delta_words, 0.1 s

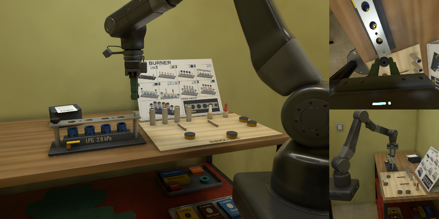R -105 159 854, 0 100 0, -3 0 100, 26. Base. Camera 325, 0 24 97, 100 1 0

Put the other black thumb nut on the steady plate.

R left 4 down 12 near 1 ccw 1 close 9 B500500500
